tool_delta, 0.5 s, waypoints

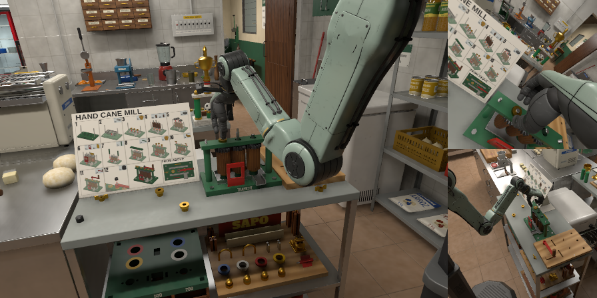R -25 337 954, 0 100 1, -22 -1 98, 37, tips 19 28 148, 31 84 150, 8 84 150, -13 49 80. Camera 515, -2 39 92, 100 5 0

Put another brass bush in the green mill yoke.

R582498510501500468501t499499500i500501500m500500500r500500500
